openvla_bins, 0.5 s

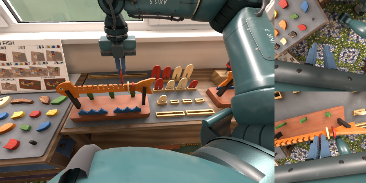R -61 -79 392, 0 71 71, 100 -5 6, 5. L -411 73 186, -1 71 71, 73 49 -48, 17. Base. Head -24 45. Camera 1173, 0 -71 -71

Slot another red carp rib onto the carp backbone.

128 150 150 128 128 128 12 128 128 128 128 128 128 39 128 128 128 128 128
